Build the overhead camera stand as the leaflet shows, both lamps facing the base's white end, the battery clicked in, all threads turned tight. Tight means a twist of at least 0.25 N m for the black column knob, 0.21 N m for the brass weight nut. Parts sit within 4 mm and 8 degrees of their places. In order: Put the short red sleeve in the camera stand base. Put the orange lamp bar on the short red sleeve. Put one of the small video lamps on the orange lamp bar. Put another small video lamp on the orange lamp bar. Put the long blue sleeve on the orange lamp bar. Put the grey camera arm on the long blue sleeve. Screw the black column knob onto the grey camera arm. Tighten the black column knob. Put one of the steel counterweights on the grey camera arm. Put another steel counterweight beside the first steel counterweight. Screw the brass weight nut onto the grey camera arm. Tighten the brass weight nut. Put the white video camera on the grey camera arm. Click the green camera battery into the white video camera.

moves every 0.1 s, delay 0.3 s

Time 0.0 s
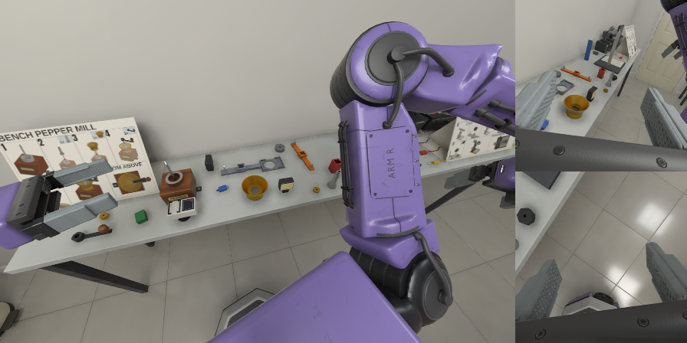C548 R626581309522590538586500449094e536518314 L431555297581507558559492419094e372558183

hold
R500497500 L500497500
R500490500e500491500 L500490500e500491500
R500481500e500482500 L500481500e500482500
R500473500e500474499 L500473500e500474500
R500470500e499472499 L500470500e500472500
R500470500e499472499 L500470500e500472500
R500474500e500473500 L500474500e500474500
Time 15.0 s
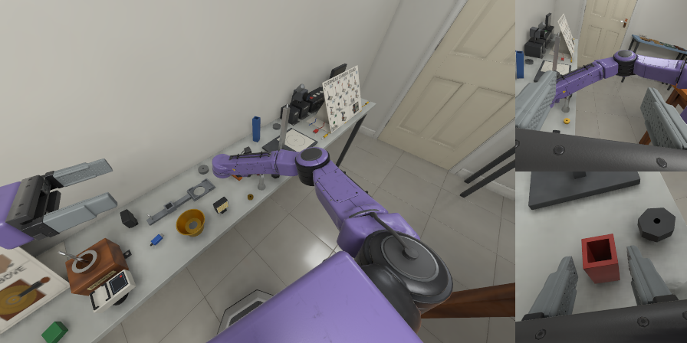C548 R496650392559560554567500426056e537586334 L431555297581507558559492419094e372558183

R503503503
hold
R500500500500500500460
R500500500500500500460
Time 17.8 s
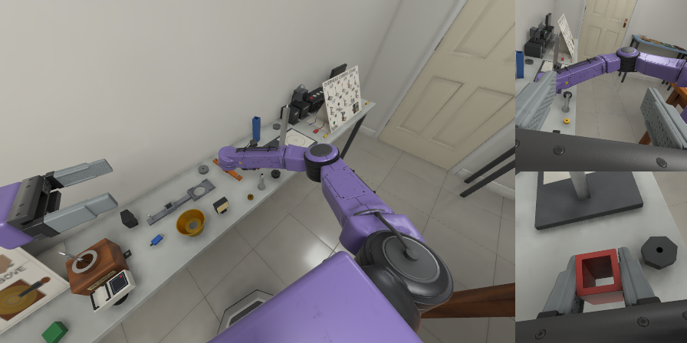C548 R501643397558560555569500427038e542583336 L431556297581507558559491419094e373558183

R519468509500478500500
R519468509500477500500
R518468509500477500500
R518467508500477500500
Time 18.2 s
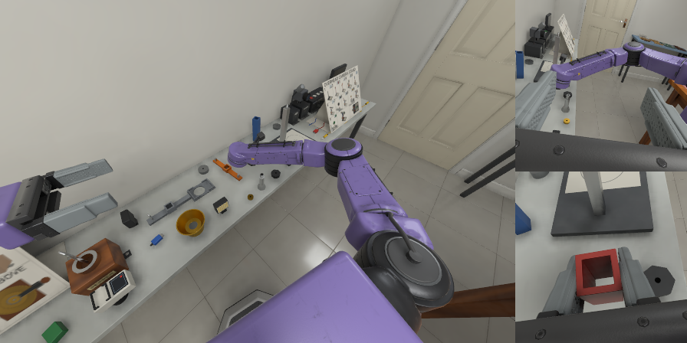C548 R506634400545560566582500443038e555579336 L431556297581507558559492419094e372558183

R518468508500477500500
R518467508500477500500
R518468508500478500500
R518467507500478500500
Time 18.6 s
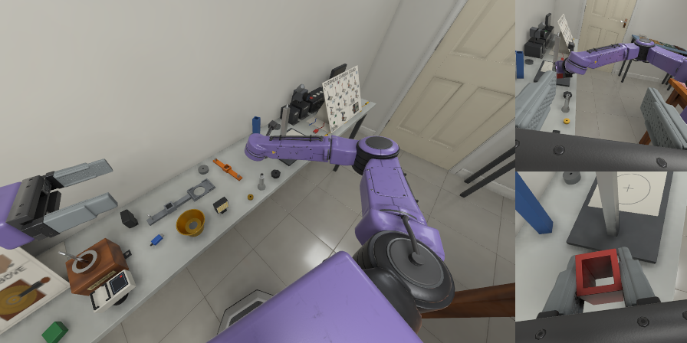C548 R513623403526560575595500468038e573574333 L431556297581507558559492419094e372558183

R517467507500477500500
R518467506500477501500
R518467506500477501500
R518468506500477501500
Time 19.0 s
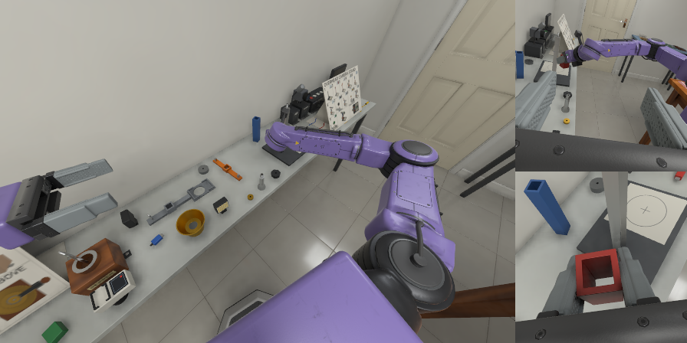C548 R519612405505561579600499494038e589571325 L431556297581507558559492419094e372558183

R518468506500477500500
R518468506500477500500
R518467505500477500500
R518468505500477500500
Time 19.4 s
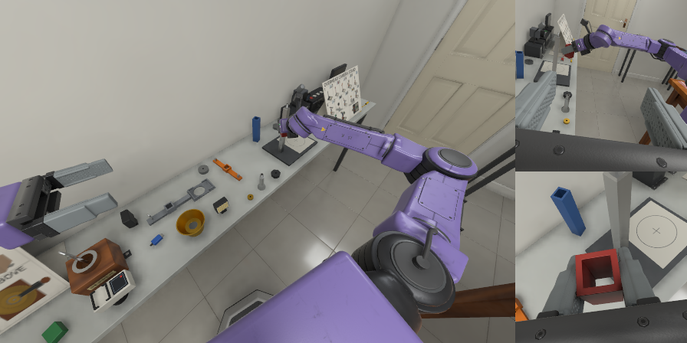C548 R524601407483561577598500521038e600569316 L431556297581507558559492419094e372558183

R518467505500477501500
R518467505500477501500
R518469504500478500500
R514473503500481500500
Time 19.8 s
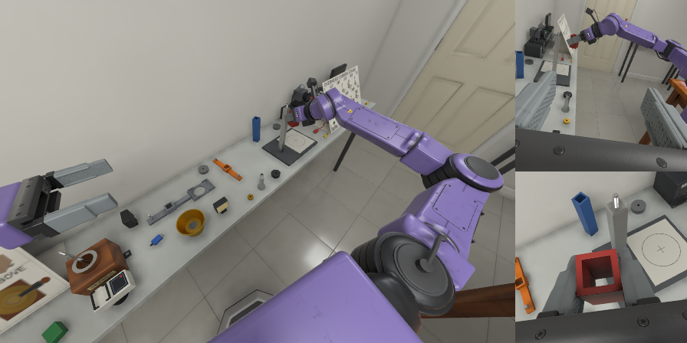C548 R531590409463561570588500547038e606568309 L431556297581507558559492419094e372558183

R510480501501485500500
R505487500
R503494500
R501498500500499500500
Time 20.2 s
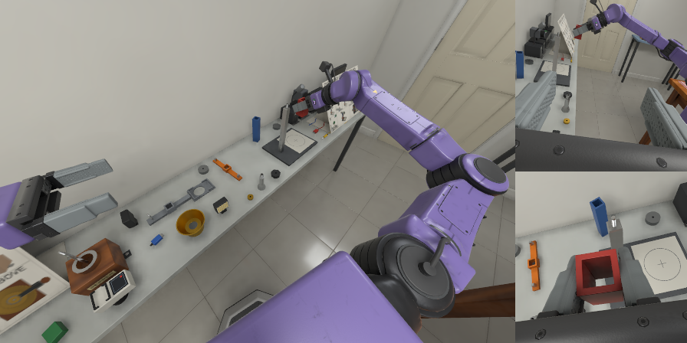C548 R537580411446561558573500568038e607567308 L431556297581507558559492419094e372558183

hold
hold
hold
R495500508
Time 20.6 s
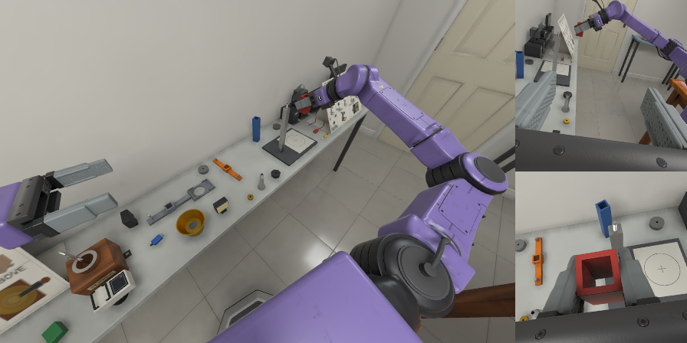C548 R538578411444561556571500571038e607567308 L431556297581507558559492419094e372558183

R489500517
R482500529
R476501538500500500500e470499532
R473501543e462499536
R473502542e459498535
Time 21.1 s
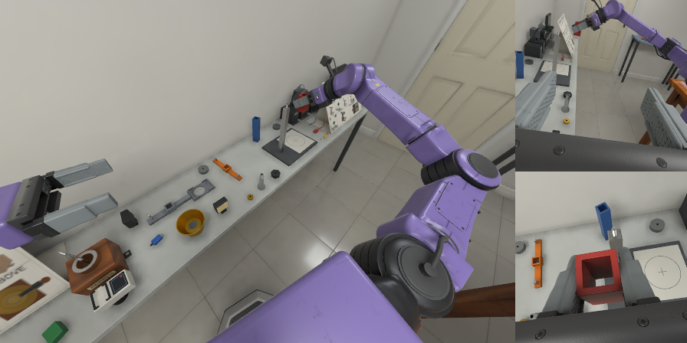C548 R535578415444561556571500571038e605567311 L431555297581507558559492419094e372558183

R479507534
R486514523
R493519513
R497521505
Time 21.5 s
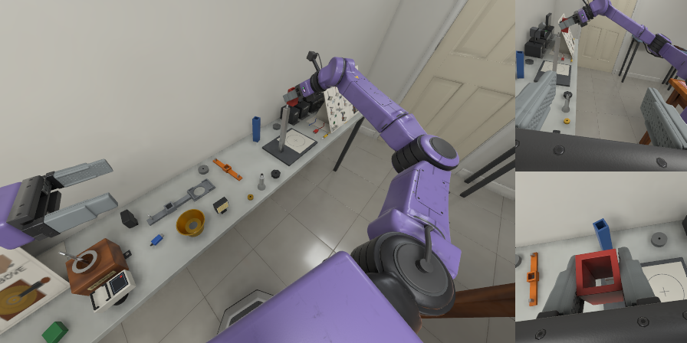C548 R527579428443561555570501571038e593566322 L431556297581507558559492419094e372558183

R499518501
R500514500
hold
hold
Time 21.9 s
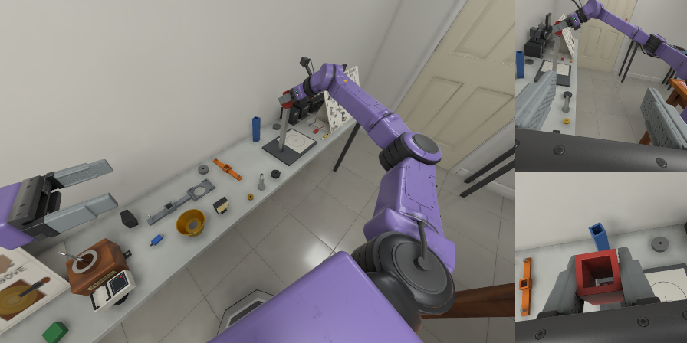C548 R524585433444561556571500571038e587567326 L431556297581507558559492419094e372558183

hold
hold
R500509499
R500520500
R500536500
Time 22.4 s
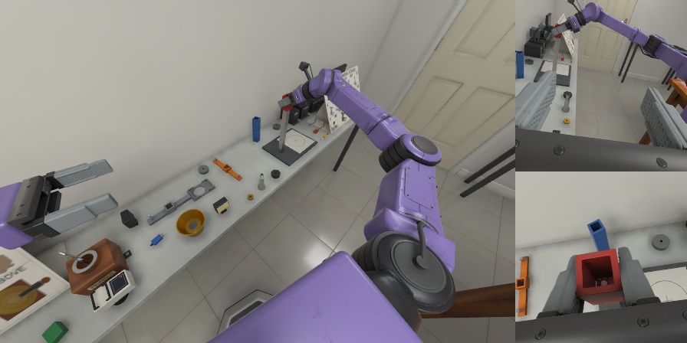C548 R524588433444561556571500571038e588568326 L431556297581507558559492419094e372558183

R500547500
R500555500
R500557500
R500558500
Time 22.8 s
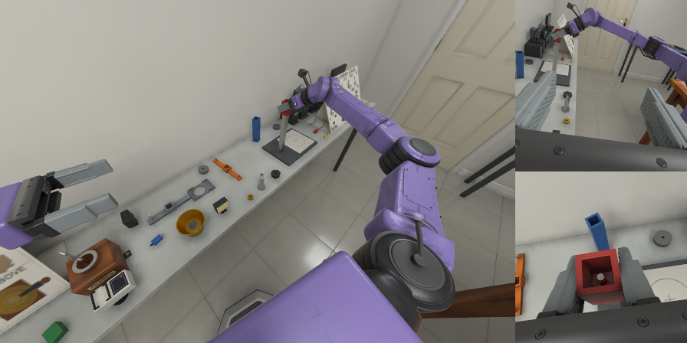C548 R524596433444561556571500571038e588570326 L431556297581507558559492419094e372558183

R500558500
R500558500
R499558500
R499558500
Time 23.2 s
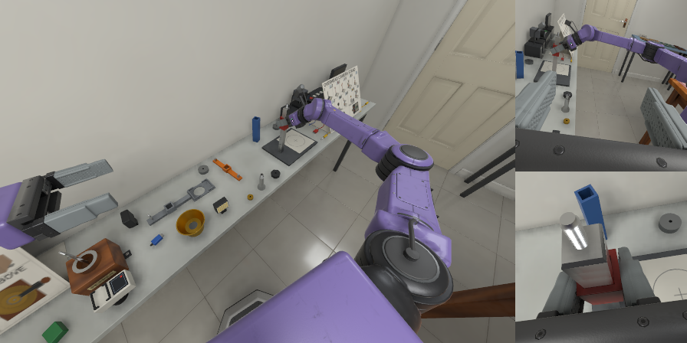C548 R524615433443560556570500571038e588575325 L431556297581507558559492419094e372558183

R499557500
R500551500
R500543500
R500532500
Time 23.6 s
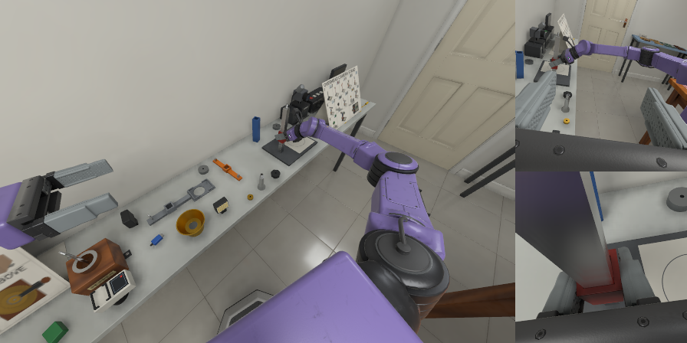C548 R524635433443560556570500571038e585582326 L431556297581507558559492419094e372558183

R499522500
R500512500
R500505500
hold
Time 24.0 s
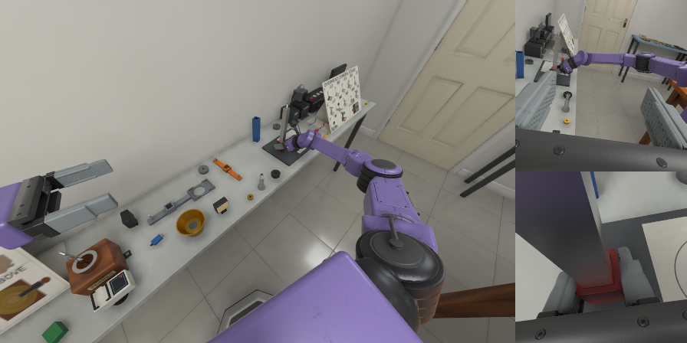C548 R524649433443560556571500571038e581589327 L431556297581507558559492419094e372558183

hold
hold
R499502500500499500518
hold
hold
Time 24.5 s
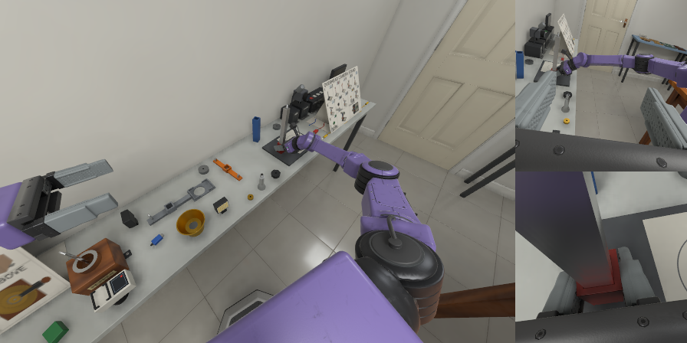C548 R524651433444560556571500571038e580590327 L431556297581507558559492419094e372558183

hold
R504496497
R509491492
R516483485
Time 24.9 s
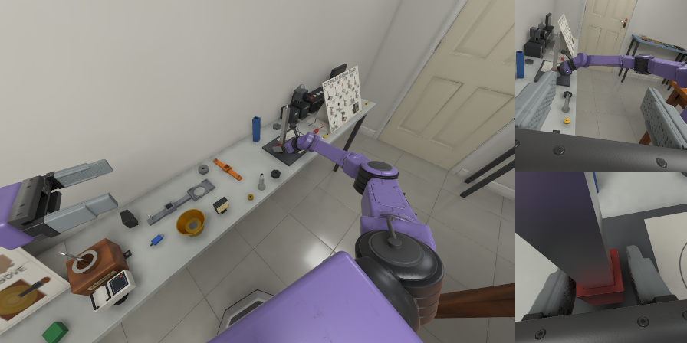C548 R524652433443560556570500571056e580591327 L431556297581507558559491419094e372558183

R522476477
R521471470499500500500
R513470464
R496473459499499499503
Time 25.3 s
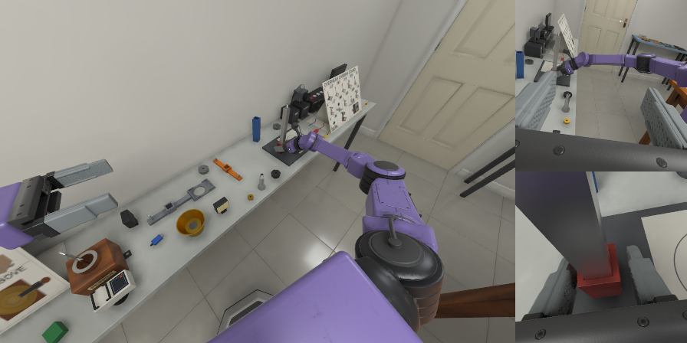C548 R526649431443560556570500571056e584589325 L431556297581507558559491419094e373558183

R478479456
R464483454498498499500
R456486453498498499500
R453487454498498499503
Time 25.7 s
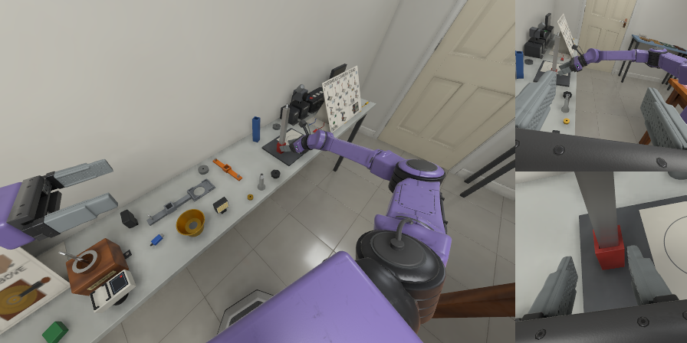C548 R531640420444561556570500571059e597580318 L431556297581507558559492419094e372558183

R451489456498498499500
R448492460498498499500e494506505
R444496466498498498500e486510513
R441503473
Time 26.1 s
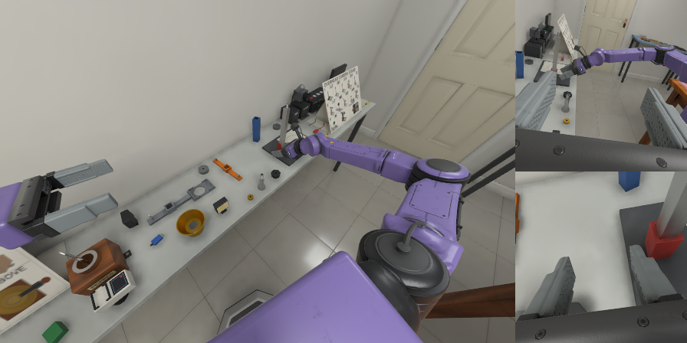C548 R518634404444563554569500572062e602575314 L431556297581507558559492419094e372558183

R439508482499498498500
R438514490499498498503
R439518497
R440521503498499499500
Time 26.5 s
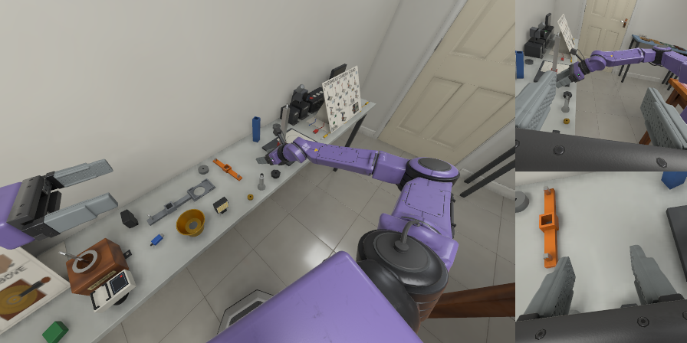C548 R500633392444565551567500574062e598578317 L431556297581507558559492419094e372558183

R442523508498499499500
R448522509499499499500
R459518508500499499500
R473512505500499499500
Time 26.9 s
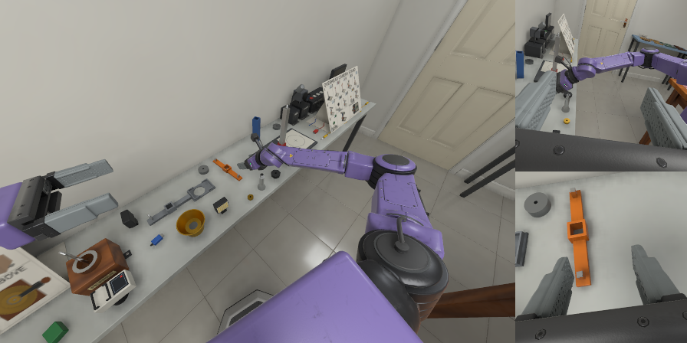C548 R479639389444567549566500575065e583584327 L431556297581507558559492419094e372558183

R487506503
hold
hold
hold
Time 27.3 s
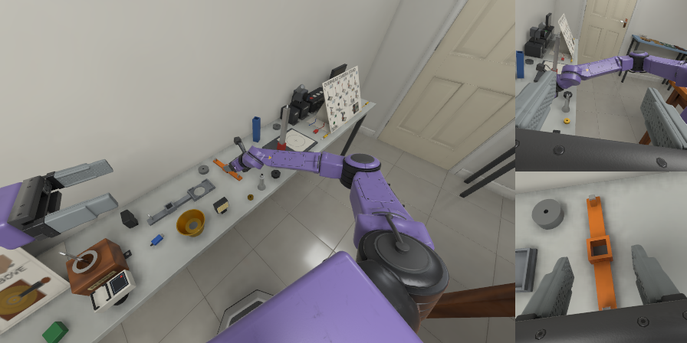C548 R463645392444568548565500576065e569589332 L431556297581507558559491419094e373558183

hold
R496507504
R491514508
R486521511
R484522513
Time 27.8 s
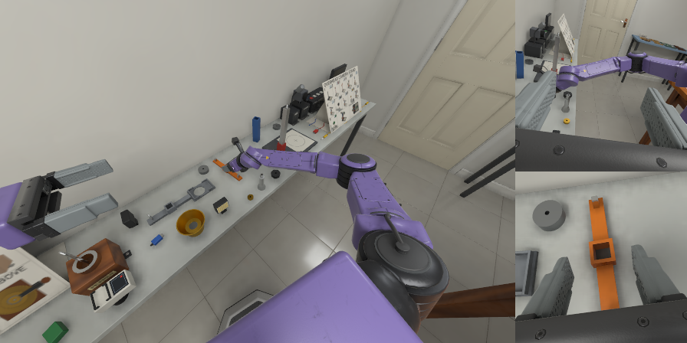C548 R462646392444568547565500576065e567589332 L431556297581507558559492419094e372558183

R485520512
R488515510
R493509506
hold
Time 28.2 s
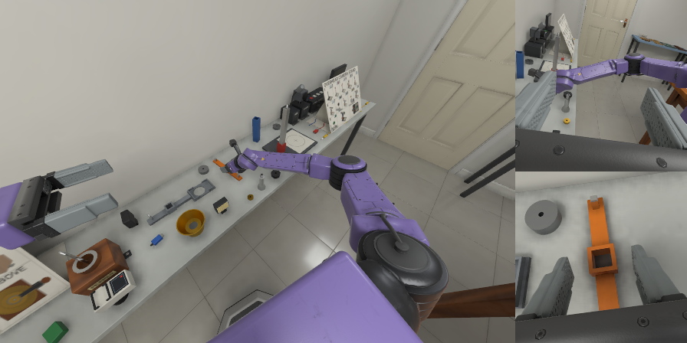C548 R458652396444568547565500576065e561592333 L431556297581507558559492419094e372558183

hold
R500500500500500500460
R500500500500500500460
R500501500500500500460
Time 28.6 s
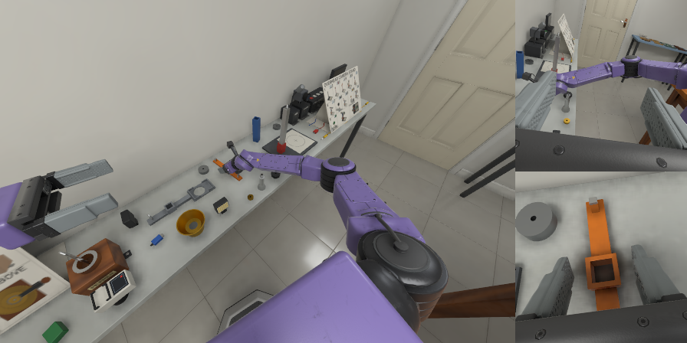C548 R455656398444568547565500576065e556593333 L431556297581507558559492419094e372558183

R500500501500500500465
hold
hold
R500500500
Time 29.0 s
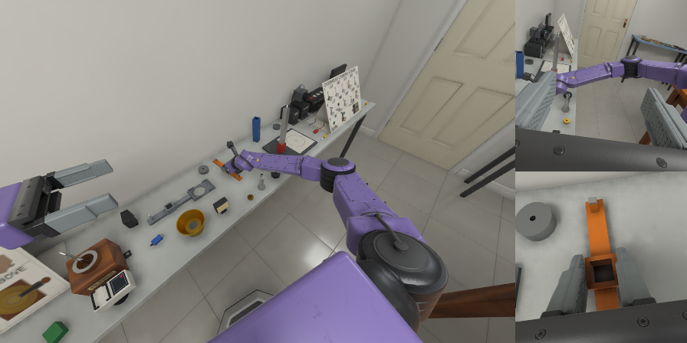C548 R455656398444568547565500576033e556593333 L431556297581507558559492419094e372558183

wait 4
R500495500
R500488500
R500479500e505494502
R500473500
R500473500
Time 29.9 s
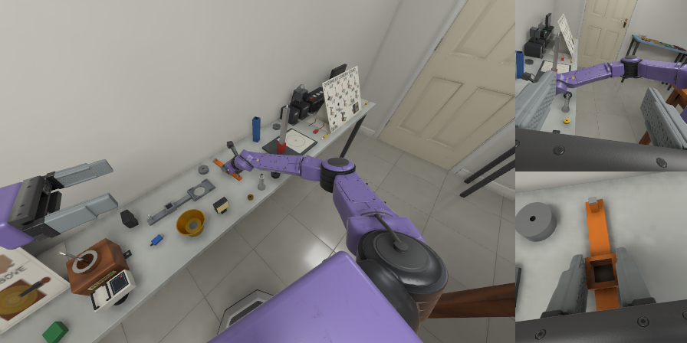C548 R455656398444568547565500576033e556593333 L431556297581507558559492419094e372558183

R499477499
R500486500
R500493500
hold
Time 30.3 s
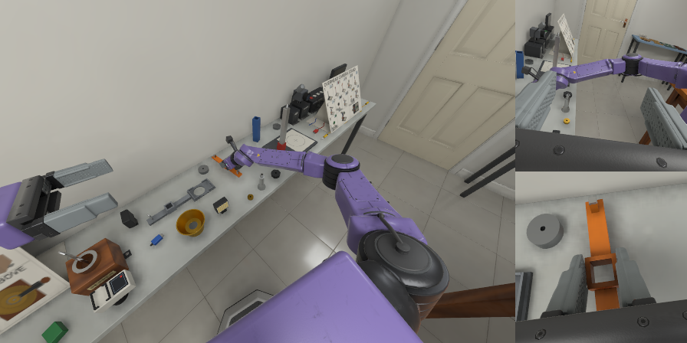C548 R455648398444568547565500576033e557590334 L431556297581507558559492419094e372558183

hold
R508492501
R518483503500501500500
R531470506
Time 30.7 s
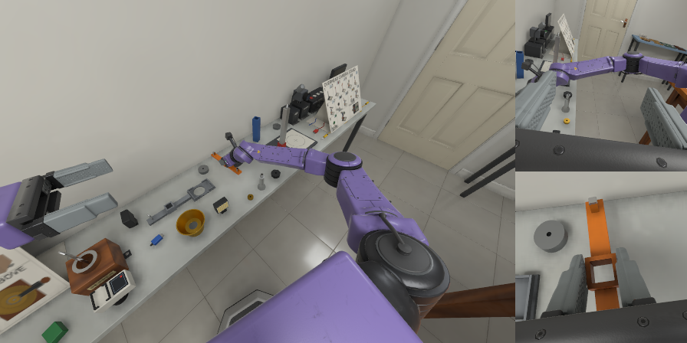C548 R455644398444568547565500576033e558589334 L431556297581507558559492419094e372558183

R541460507500501500500
R548454508500502500500
R551452509
R552452509
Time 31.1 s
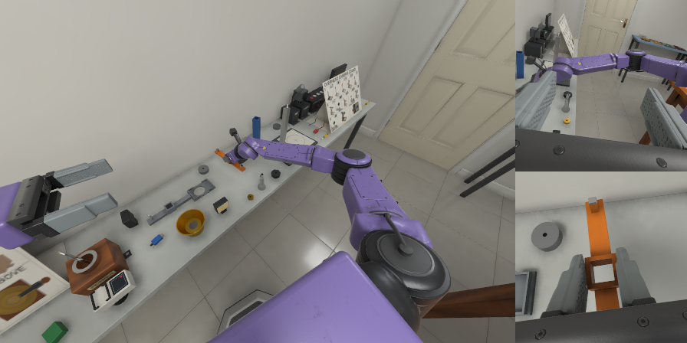C548 R462638400445568548566500576033e563586334 L431556297581507558559491419094e373558183

R552451509500501500500
R552451509
R552451509500502500500
R552451509e529488482
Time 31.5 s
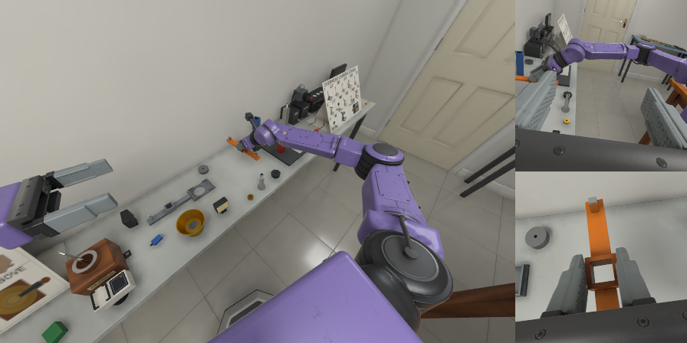C548 R479622403446568549567500574033e577578331 L431556297581507558559492419094e372558183

R552451509500502500500
R552451509
R552450509500502500500
R552451509
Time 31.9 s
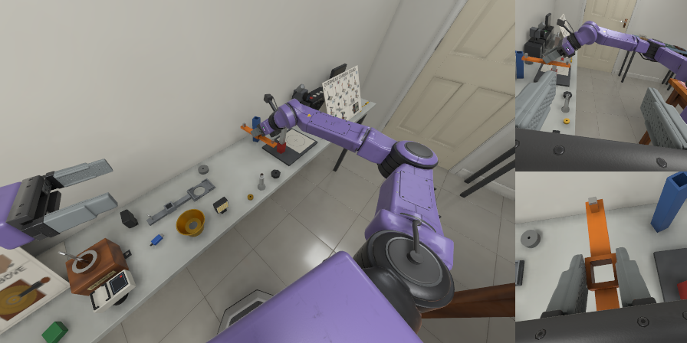C548 R497606406447568550568500573033e589572325 L431555297581507558559491419094e372558183

R550453509
R542460507499501500500
R532469506
R519481503500501500500
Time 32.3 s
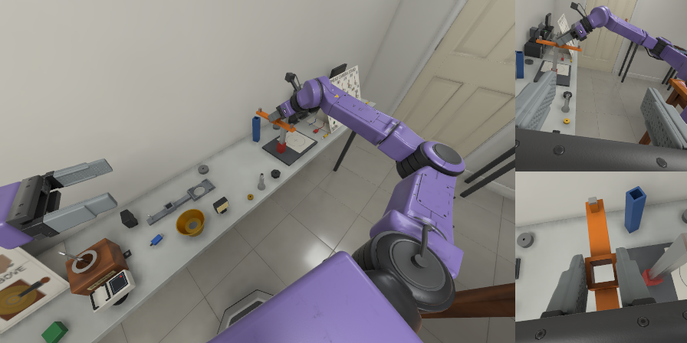C548 R514589409448568551570499572033e596569320 L431555297581507558559492419094e372558183

hold
hold
hold
R500499500
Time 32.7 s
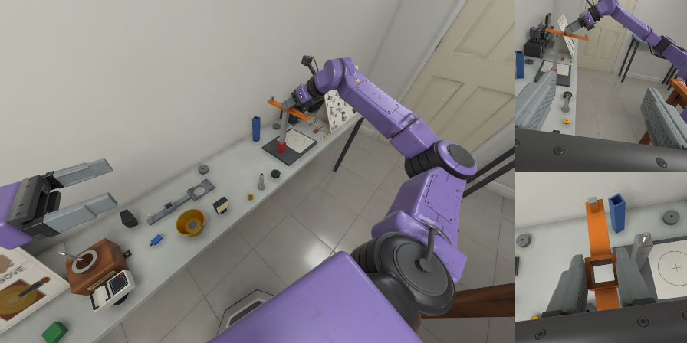C548 R524579411448569551570500571033e598566317 L431555297581507558559492419094e372558183

hold
R500499506
R501500515
R502500529
R504501542
R504504545
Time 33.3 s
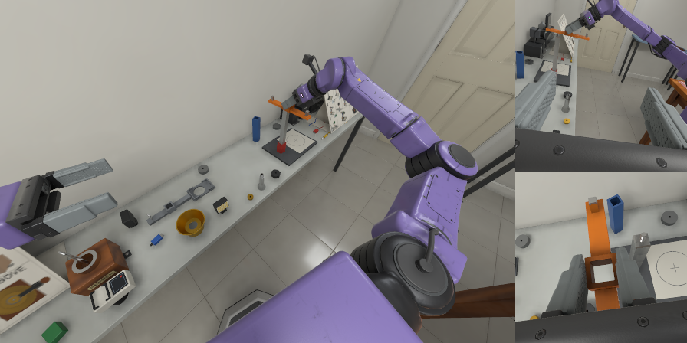C548 R525579412448568551570500571033e598566317 L431555297581507558559492419094e372558183

R504510540
R502516527
R502520514
R501520505
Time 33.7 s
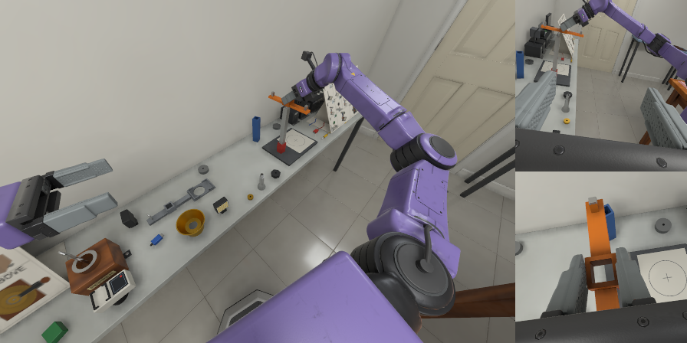C548 R526580424448569551570500571033e590565324 L431555297581507558559492419094e372558183

R501517501
R500512500
hold
hold
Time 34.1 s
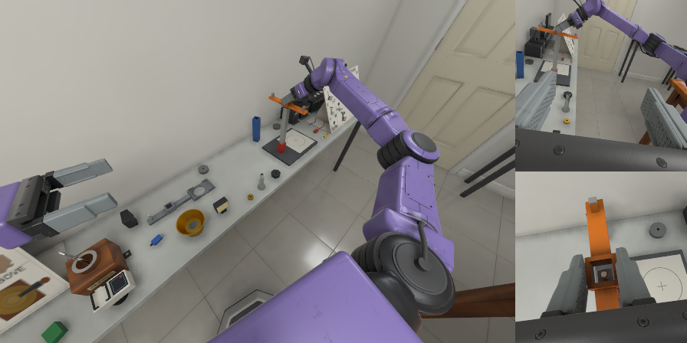C548 R526586431448569551570500571033e586566327 L431555297581507558559492419094e372558183

R500500500
hold
hold
R500510500
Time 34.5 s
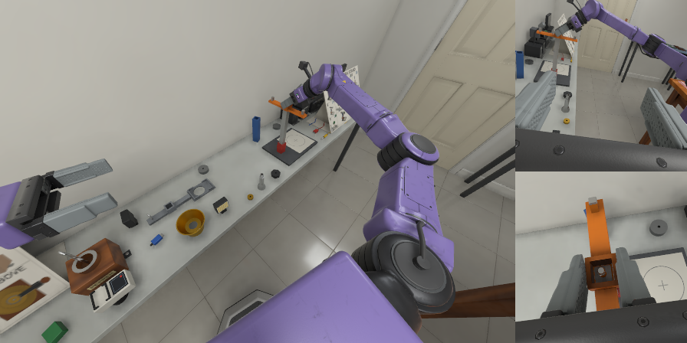C548 R526589431448569551570500571033e586567327 L431555297581507558559492419094e372558183

R500522500
R500540500e503515497
R500552500e504518497
R500560500e503520497
R500562500
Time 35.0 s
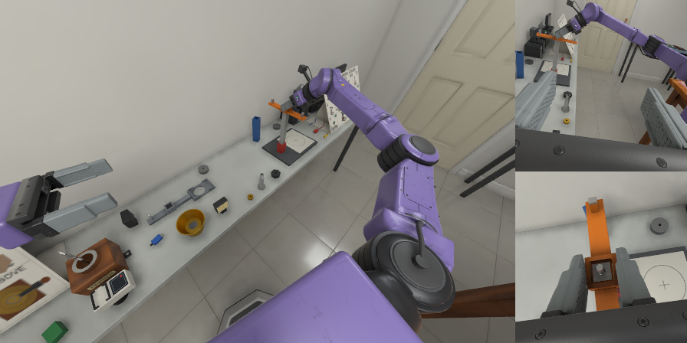C548 R526593431448568552570500571033e587568327 L431555297581507558559492419094e372558183

R500563500
R500562500
R500557500
R500549500
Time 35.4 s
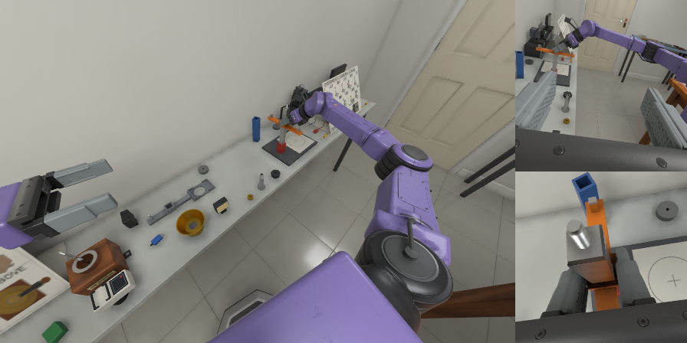C548 R526614431448568551570500571033e588575326 L431556297581507558559492419094e372558183

R500536500
R500525500
R500513500
hold
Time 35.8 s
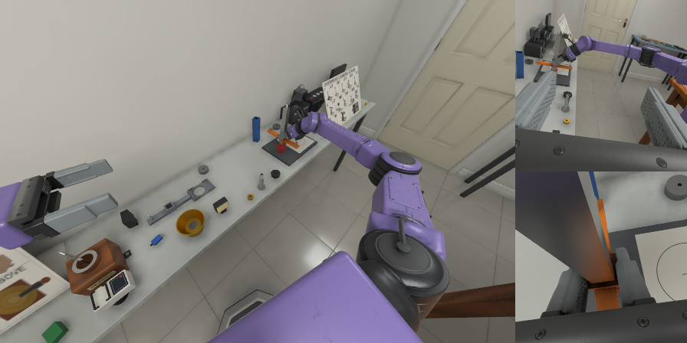C548 R526633431448568551570500571033e586581326 L431556297581507558559492419094e372558183

R500502500
hold
hold
R500502500500500500519
hold
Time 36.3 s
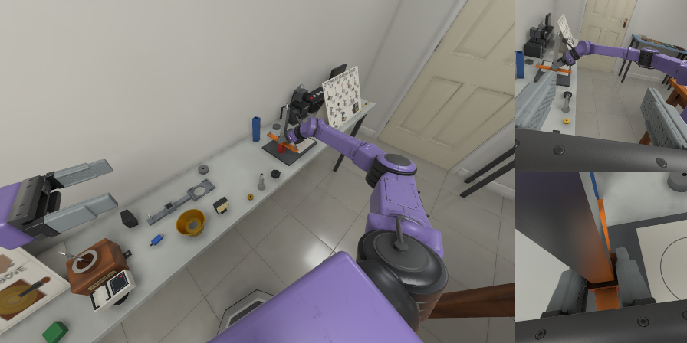C548 R526637431448568552570500571033e585583326 L431556297581507558559492419094e372558183

hold
hold
R501498499
R505493495
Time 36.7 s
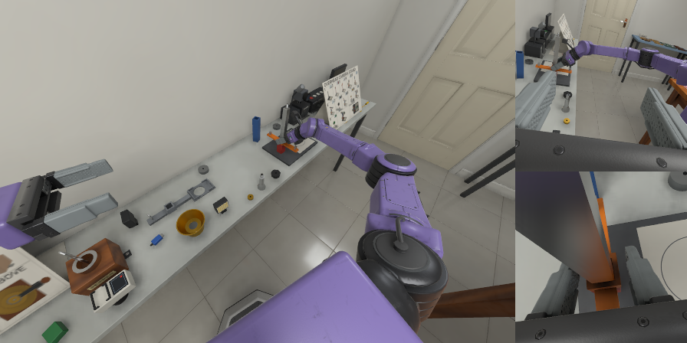C548 R526638431448568552570500571052e585583326 L431556297581507558559491419094e372558183

R510486490
R518476482
R521470475500500500526
R512472468499500500500
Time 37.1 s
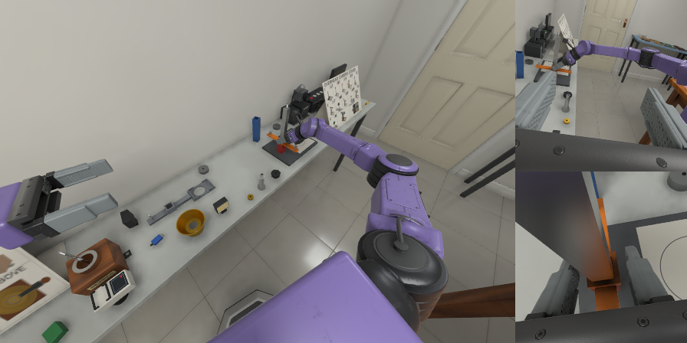C548 R527636430448568552571500571052e586583325 L431556297581507558559491419094e372558183

R497480462
R479490456498501499500
R466496452
R459499449498501498500
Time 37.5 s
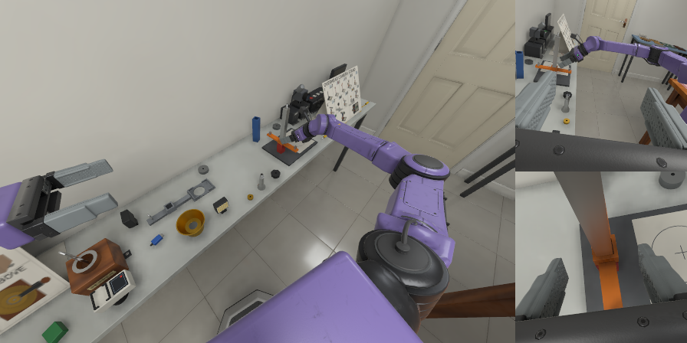C548 R532627422449568552571500571078e596578319 L431556297581507558559492419094e372558183

R458500447
R458500447498501499500
R458500448498501499500
R458500448497501499500
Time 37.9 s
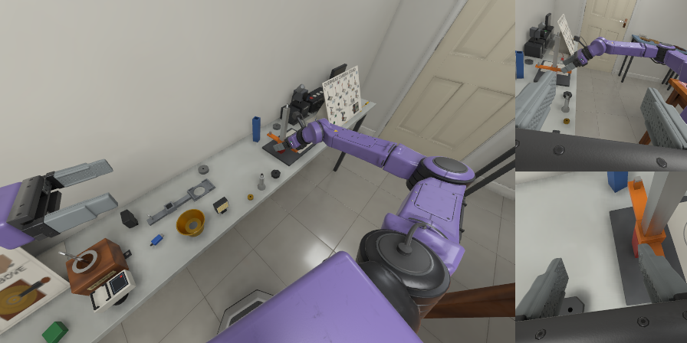C548 R522626405451570551572499570078e602574314 L431556297581507558559492419094e372558183

R458500448498501498500e494506505
R458501448498501498500
R458503448
R458504449498501499500
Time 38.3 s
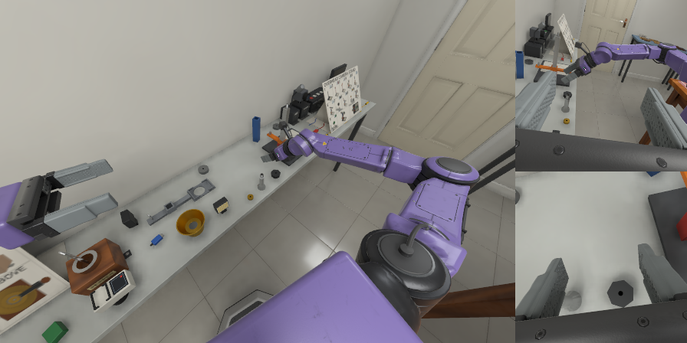C548 R508626387452572550573500569078e603573313 L431556297581507558559492419094e372558183

R459506449498501499500
R459507449498501499500
R459509449498501498500
R459511449e462517524
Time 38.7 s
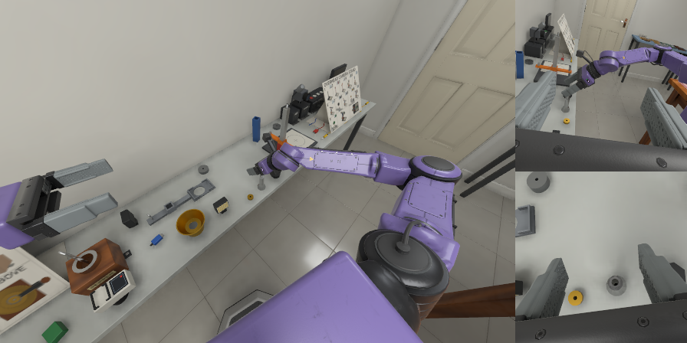C548 R494627369454574550574500568078e599576316 L431556297581507558559492419094e372558183

R459513449498501498500e458519524
R460515449e454520522
R462516452498501499500e451519519
R468514460e457516514
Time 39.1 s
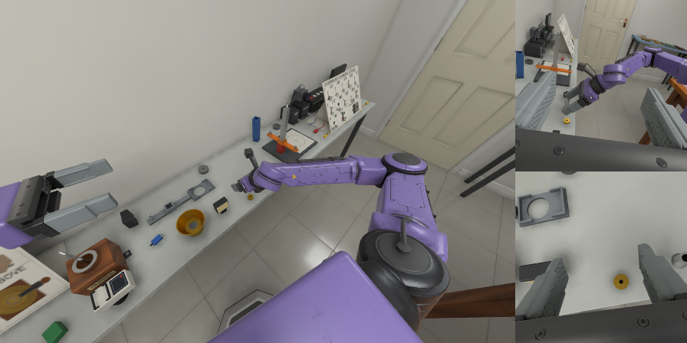C548 R480630352457576549574500567078e589581324 L431555297581507558559492419094e372558183

R476511470499500499500
R486507482499500499500
hold
hold
